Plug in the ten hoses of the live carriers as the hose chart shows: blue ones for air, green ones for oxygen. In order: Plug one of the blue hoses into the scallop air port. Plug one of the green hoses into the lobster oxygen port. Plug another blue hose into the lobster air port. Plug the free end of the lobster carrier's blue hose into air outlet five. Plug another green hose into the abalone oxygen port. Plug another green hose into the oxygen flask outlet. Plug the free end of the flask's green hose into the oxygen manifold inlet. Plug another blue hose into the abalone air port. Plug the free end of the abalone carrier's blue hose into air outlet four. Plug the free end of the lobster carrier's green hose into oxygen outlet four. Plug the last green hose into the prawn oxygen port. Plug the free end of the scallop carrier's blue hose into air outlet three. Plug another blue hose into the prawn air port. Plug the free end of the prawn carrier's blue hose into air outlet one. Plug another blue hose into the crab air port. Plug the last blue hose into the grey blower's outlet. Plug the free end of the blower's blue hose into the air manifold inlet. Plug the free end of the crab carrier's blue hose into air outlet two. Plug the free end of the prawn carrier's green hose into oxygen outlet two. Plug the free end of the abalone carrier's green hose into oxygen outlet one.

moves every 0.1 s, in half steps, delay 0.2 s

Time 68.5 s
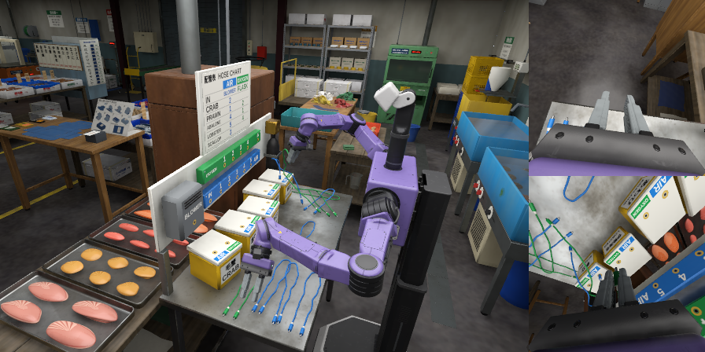C526 R534655620465592516422481441011e621615658 L493695436476577441407500538028e571649416

R412606572548436524500
R438588549538448519500
R460566529528464515500
R481540512516478509500
hold
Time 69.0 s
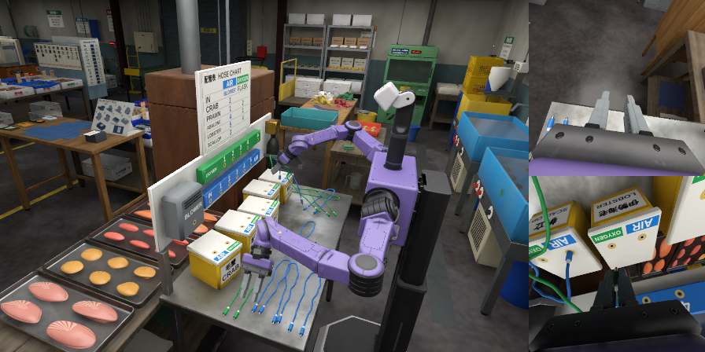C526 R516677634444580524457497410011e620626661 L492695436476577441407500538028e571649416

hold
hold
hold
hold
hold
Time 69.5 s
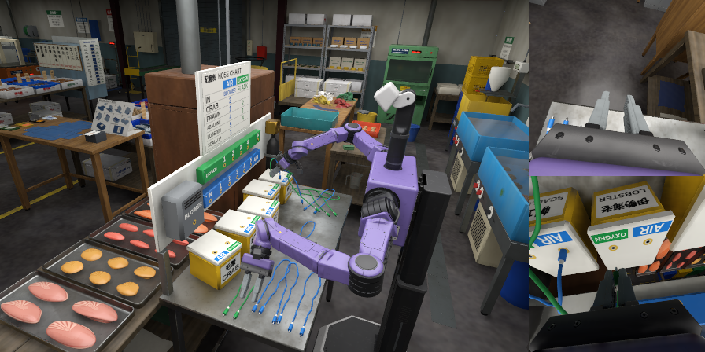C526 R515680635440577524463500407011e621628662 L492695436476577441407500538028e571649416

hold
R500516500501500504500
R501532502503500507500e502526506
R501552502503502512500e506534509
R501560502504502516500
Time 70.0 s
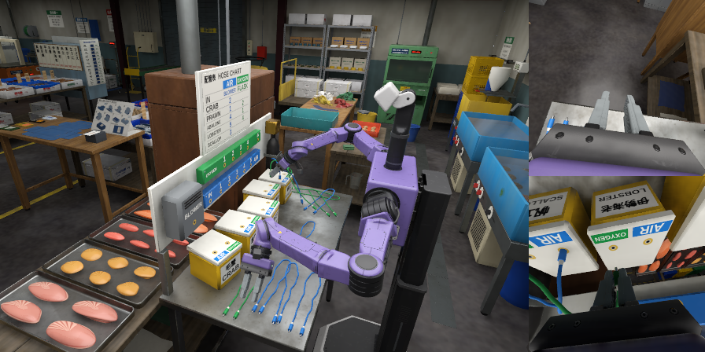C526 R515681635440576524463500407011e621628662 L492695436476577441407500538028e571649416

R501556502
R500544500
R499530498
R499522498
hold
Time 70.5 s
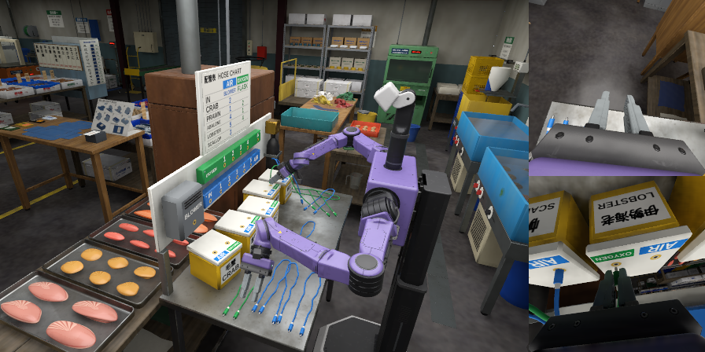C526 R515691636435571526462499407011e621634663 L492695436476577441407500538028e571649416

hold
hold
hold
R498512501
R498518501
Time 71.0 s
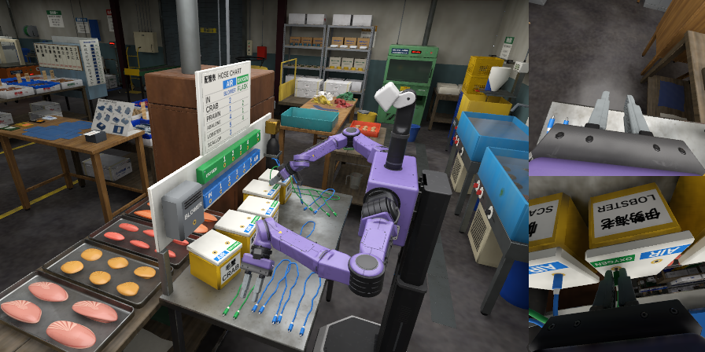C526 R515693636434570527462499407012e621635663 L493695436476577441407500538028e571649416

R496524501
R496528501
hold
hold
R498510501
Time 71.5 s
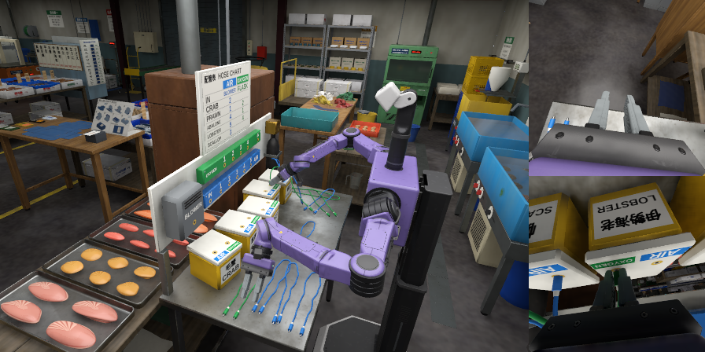C526 R515693635433569527462500407012e620635663 L493695436476577441407500538028e571649416

R503500501
R503498501
hold
R502498499
hold
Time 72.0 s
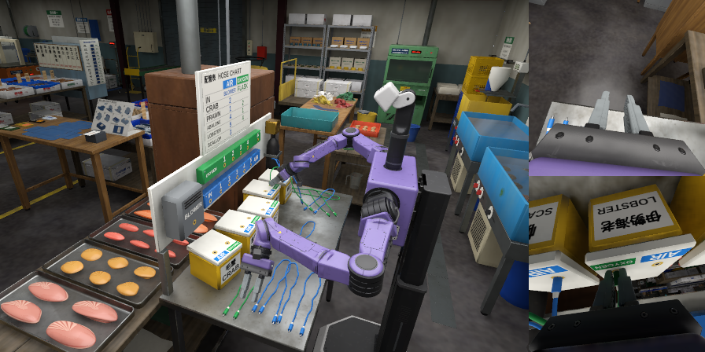C526 R515694635434571526462499407012e621635663 L492695436476577441407500538028e571649416

hold
hold
R502498499497500493500
R502500499495498487500
R504502499491500478500
R506504498490500474500
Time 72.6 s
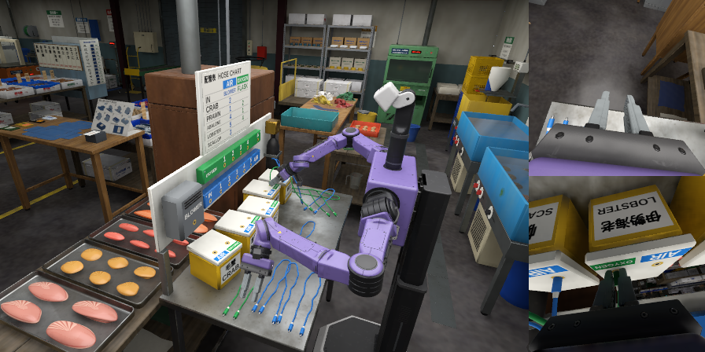C526 R515694635435571526462499407012e620635663 L492695436476577441407500538028e571649416

R504512499492500480500
R502518499
R502520499
R503518501
R502510499500500500500 L498500501
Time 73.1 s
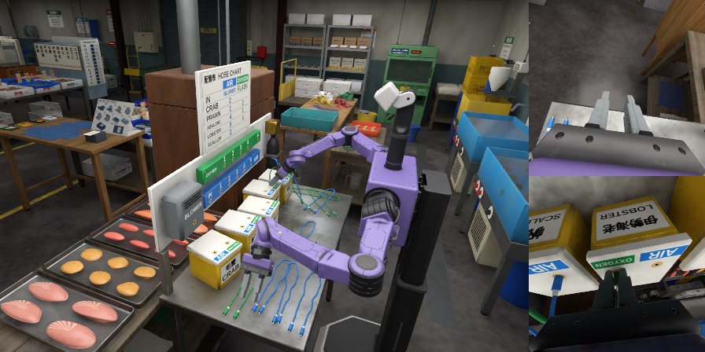C526 R515694635444580522462499407012e618633662 L493695436476577441407500538028e571649416

R500498500502500506500
R500496500503500507500
hold
R501494502
L500500500
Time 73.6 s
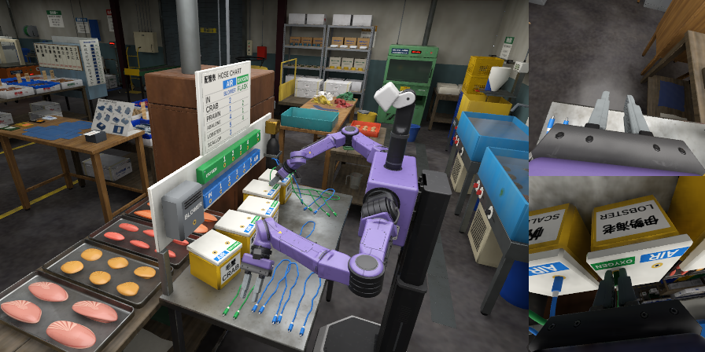C526 R515694635442578523462500407012e619633662 L493695436476577441407500538028e571649416

hold
hold
hold
R500494500501500502516
hold
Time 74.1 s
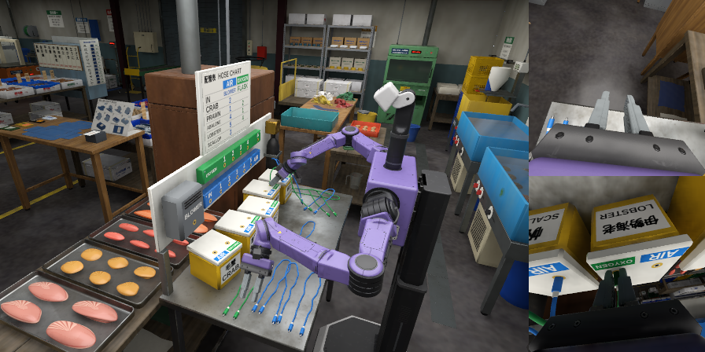C526 R515694635442578523463499407012e619633662 L492695436476577441407500538028e571649416

hold
hold
R502500499
R511490496
R524474490499502498500e515496505
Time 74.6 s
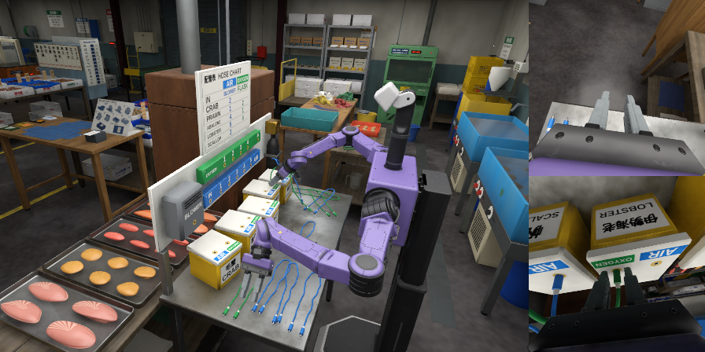C526 R515693635441577523463499407028e619633662 L493695436476577441407500538028e571649416

R546458481490508496500
R569452468477518492500
R584466447462532485500
R592486424447542480500
R588512402438550475500
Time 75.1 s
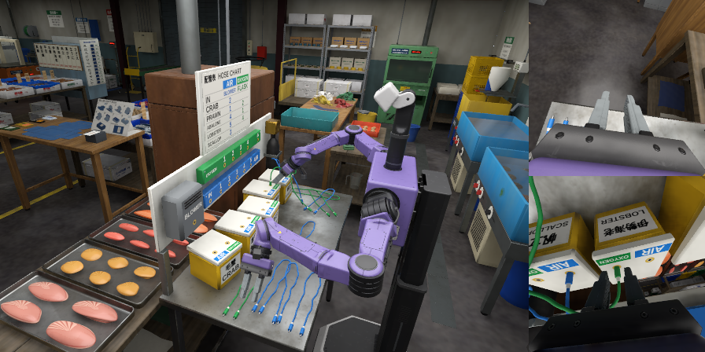C526 R522687632444580521458494410028e623632664 L492695436476577441407500538028e571649416

R578530389433552473500
R566546379431554472500
R556554372429554473500e475546497
R545558366429554473500
R537560362429554473500
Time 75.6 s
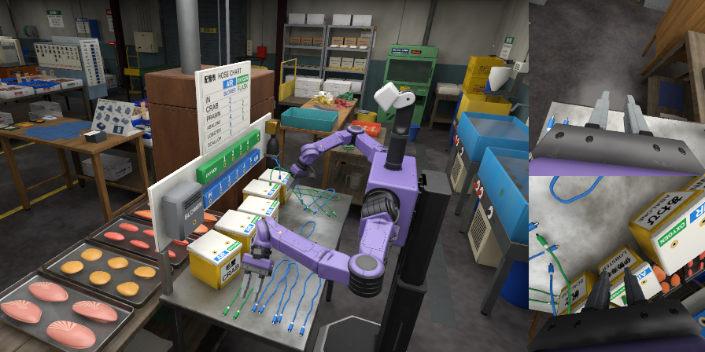C526 R538690612461592500429470437028e625632665 L492695436476577441407500538028e571649416

R528562360431554474500
R521564358429554474500
R510564358429554474500
R502564359429554473500
R490562362429554474500e470602469
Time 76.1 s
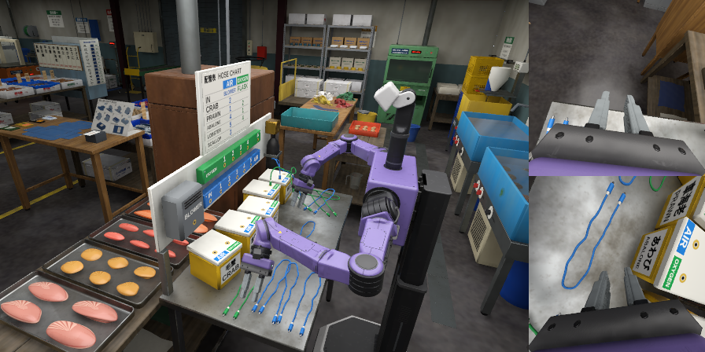C526 R544702586472591469407466483028e618643663 L492695436476577441407500538028e571649416

R481562366429554474500e474610463
R472562376432552476500e480614456
R463558388437548478500e484608450
R463548414450538483500
R469534439465528488500
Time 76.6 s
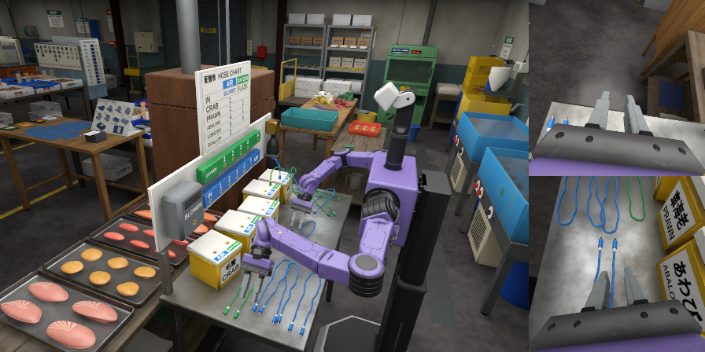C526 R541715560470575440406486530028e612662657 L492695436476577441407500538028e571649416

R480520467
R490510485490508497500
hold
hold
hold
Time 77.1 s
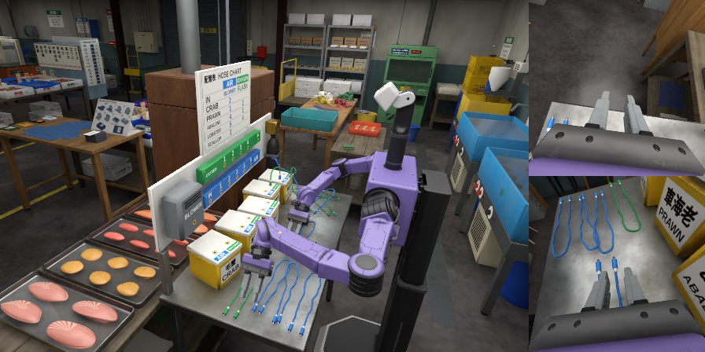C526 R536720550465565432411500545028e610674650 L492695436476577441407500538028e571649416

R498512484
R493524466
R486538450
R480544445500502500500
R481542452
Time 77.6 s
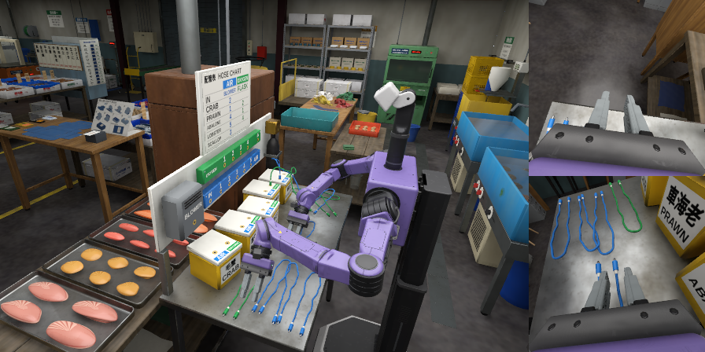C526 R536722547465564432411500545028e609676648 L493695436476577441407500538028e571649416

R483534464
R489520478
R496514491
hold
R500506500
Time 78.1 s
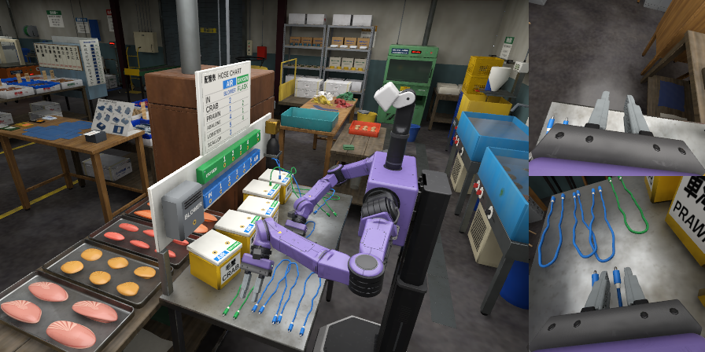C526 R532729539465564432411500546028e604680641 L492695436476577441407500538028e571649416

hold
R500502500500500500472
hold
hold
hold
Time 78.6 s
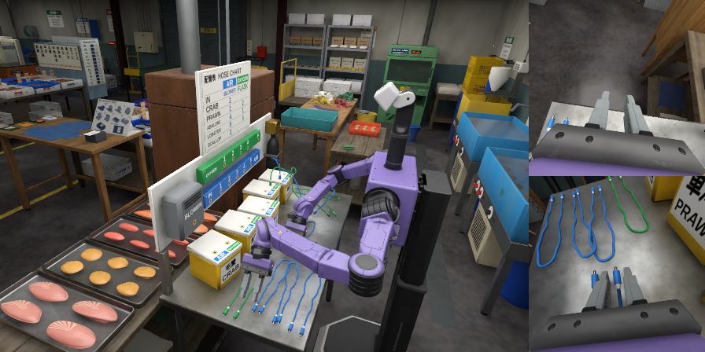C526 R532730538465564432411500546013e604681640 L493695436476577441407500538028e571649416

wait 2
R501482502501498502500
R501460504506496504500
R506428519521482509500
R511402539540468514500e467408530
R513386566558456520500
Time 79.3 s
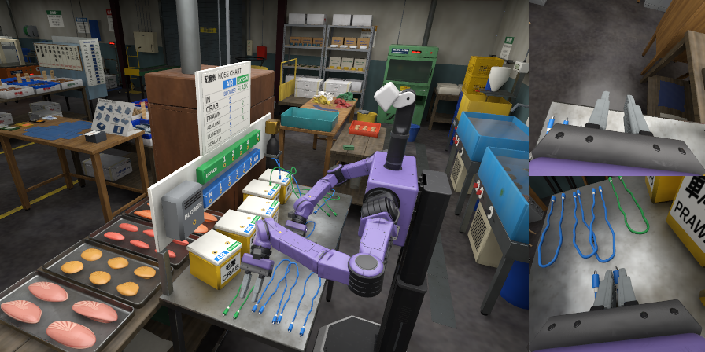C526 R532728539465564432411499546011e604680641 L492695436476577441407500538028e571649416

R513378587567448523500
R508378607572444525500
R500382618574442524500
R489388629575442526500
R480394637575442526500
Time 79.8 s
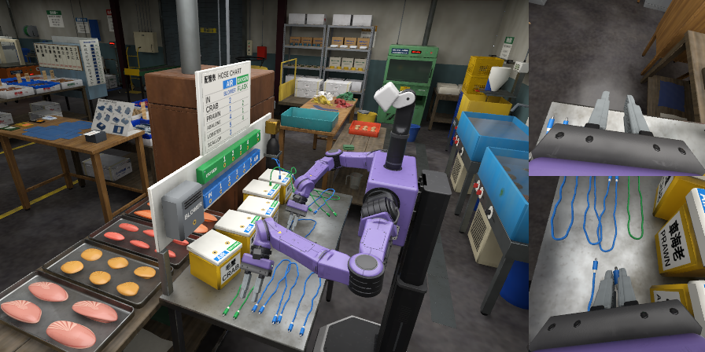C526 R534707551471581449404476516011e598657648 L492695436476577441407500538028e571649416

R467402643575442526500
R456410649574442524500
R446418651574444524500
R438428652575444526500e531428503
R427440652575444526500
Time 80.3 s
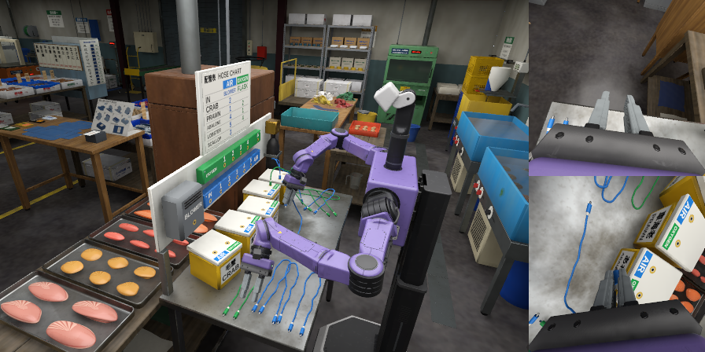C526 R530687578468593482415463463011e602631652 L493695436476577441407500538028e571649416

R422454650575444526500
R418476640573444527500
R423498624571448526500
R441518590556458521500
R462526556541470516500
